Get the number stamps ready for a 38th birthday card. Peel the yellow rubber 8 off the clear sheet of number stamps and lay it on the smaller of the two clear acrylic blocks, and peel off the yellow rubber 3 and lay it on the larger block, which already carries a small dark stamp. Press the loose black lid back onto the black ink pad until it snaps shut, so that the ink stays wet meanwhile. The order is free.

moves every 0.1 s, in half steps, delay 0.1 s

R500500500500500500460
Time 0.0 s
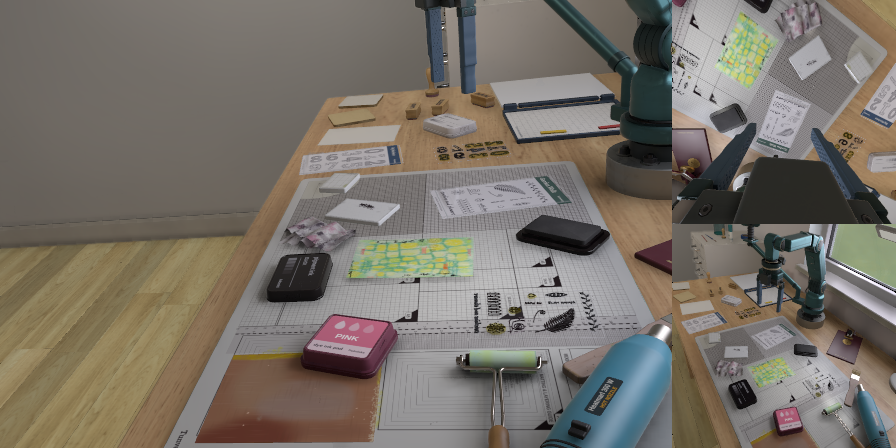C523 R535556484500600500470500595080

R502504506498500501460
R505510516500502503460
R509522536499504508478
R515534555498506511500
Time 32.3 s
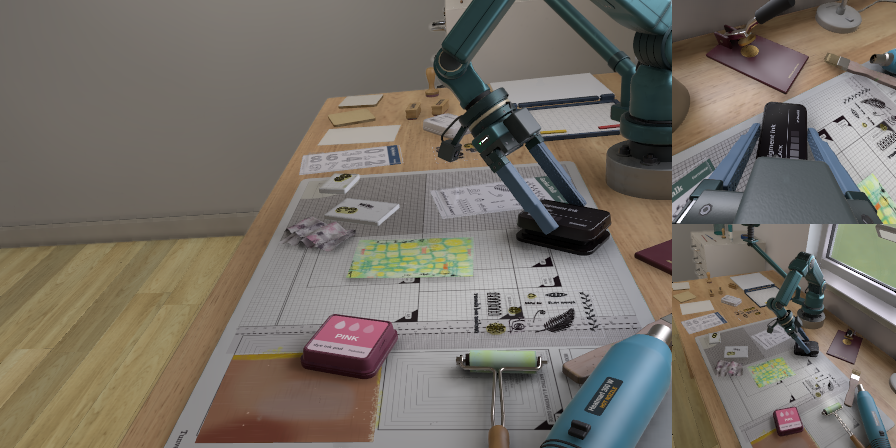C523 R563594448547576455431500428068

R498518501
R500516500
R500516500
R500516500
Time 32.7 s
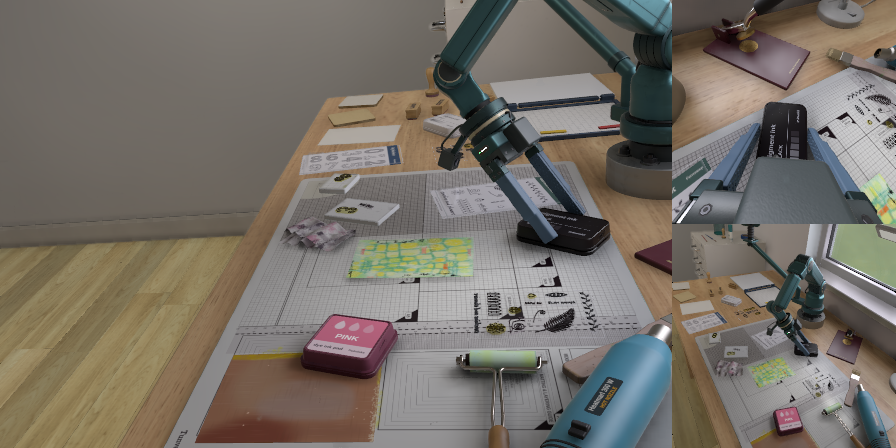C523 R563597448547576455431500428068

R500522500
R500524500
hold
hold
R500514500
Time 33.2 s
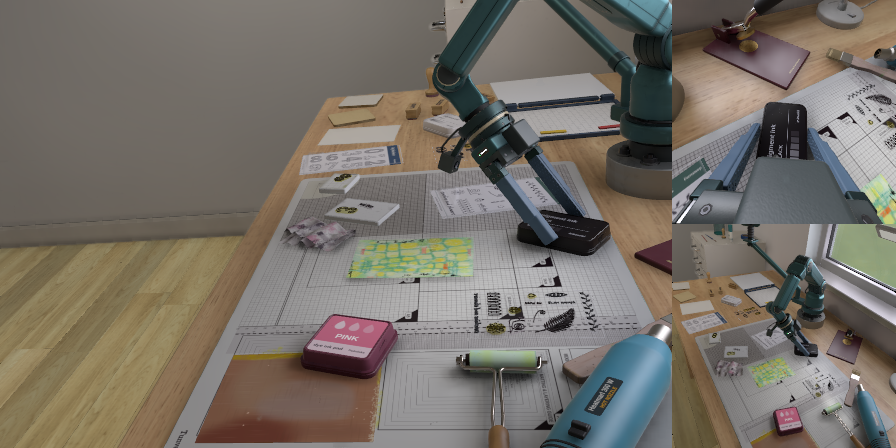C523 R563597448548575454431500428068

R500506500
R500500500
R500496500
R500494500
R500492500
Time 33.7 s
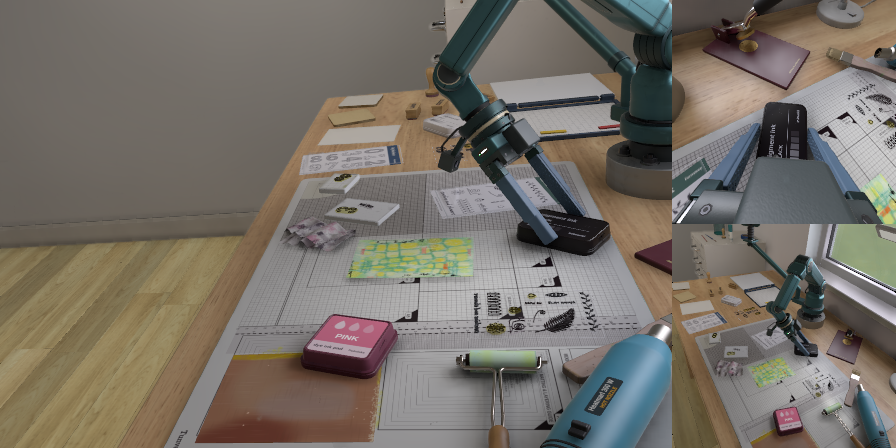C523 R563597448547575454431500428068

hold
hold
hold
hold
R500502500
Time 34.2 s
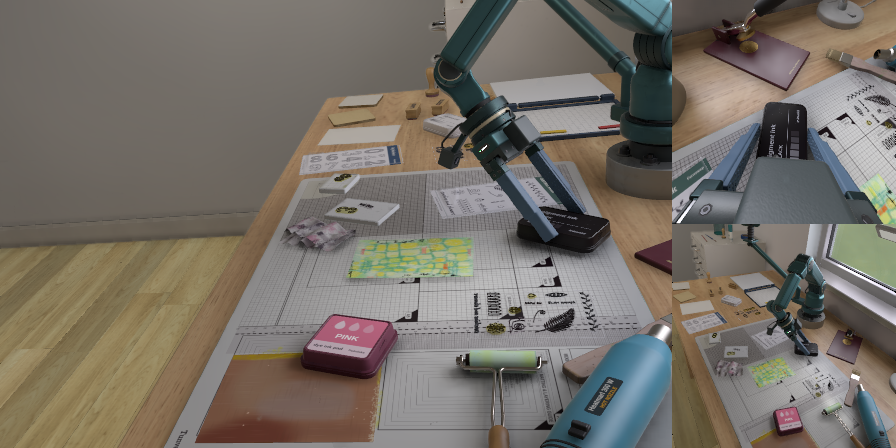C523 R563596448547576455431500428068

R500506500
hold
R500506500
R500504500
hold
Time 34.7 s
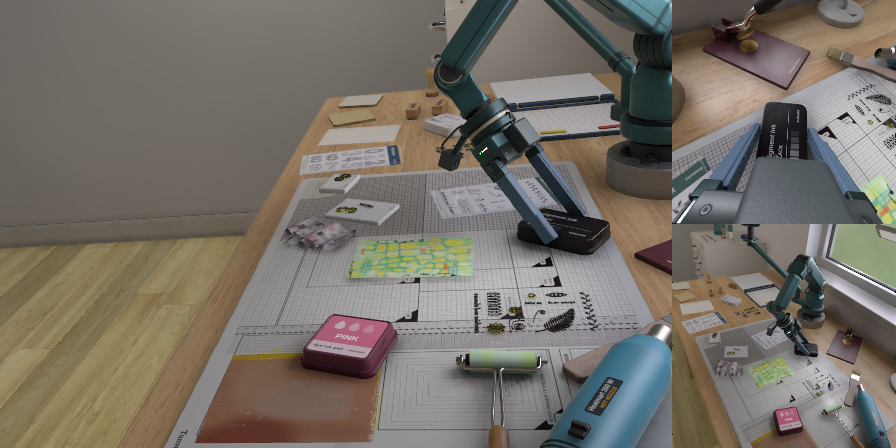C523 R563597448547576455431500428068

hold
R500502500500500500512
R500500500
hold
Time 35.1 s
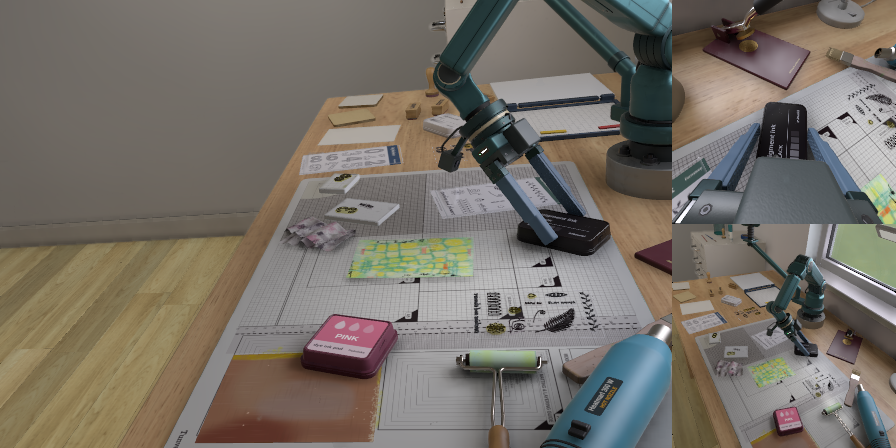C523 R563597448548575454431500428080

hold
R500488500
R498470501
R497444502
R493422507
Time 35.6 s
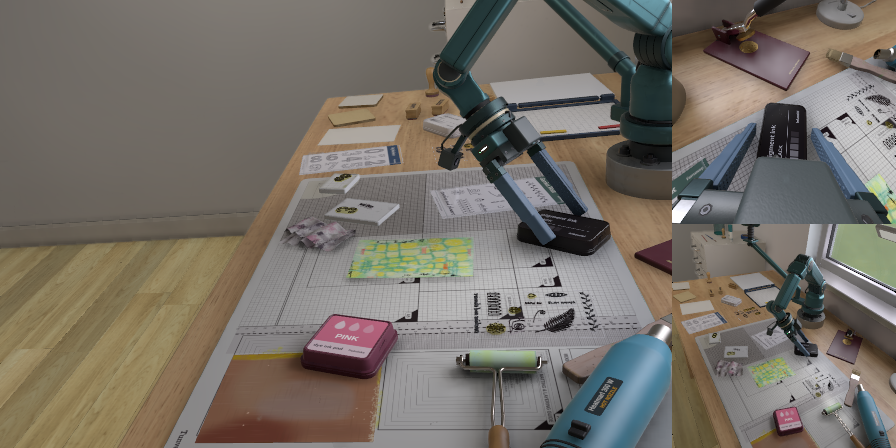C523 R563596448547575455431500428080

R491414509
R491416509
R493434507
hold
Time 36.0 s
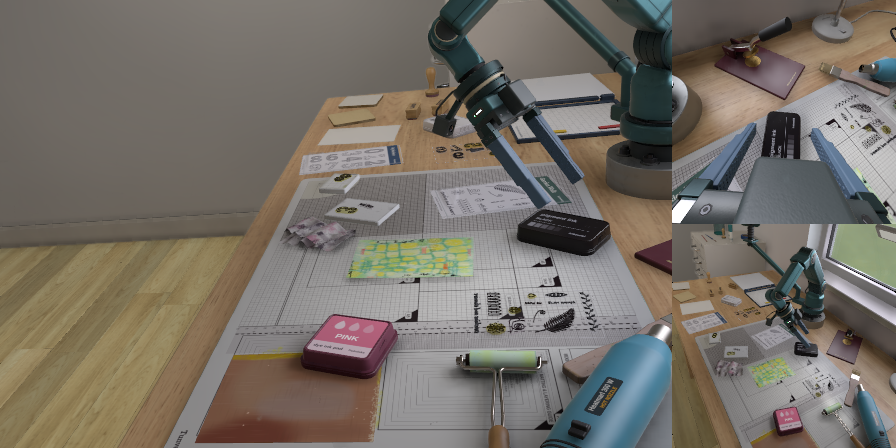C523 R562583449547576455431500428080

hold
hold
hold
hold
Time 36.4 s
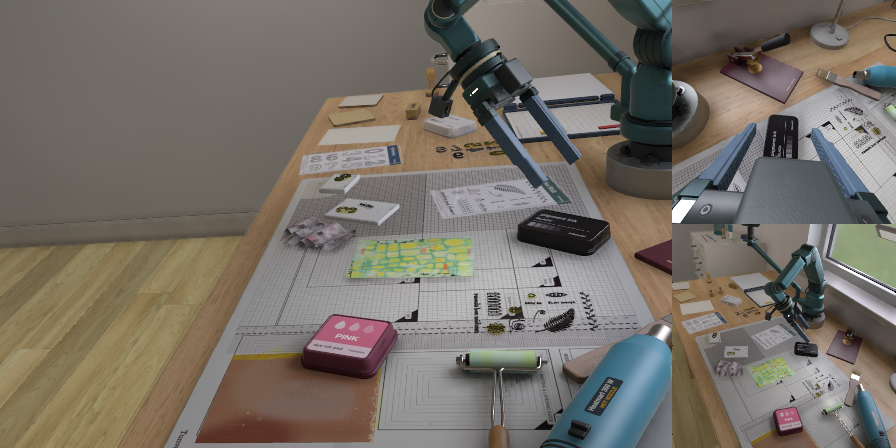C523 R561578450547575455431500428080

hold
hold
hold
hold
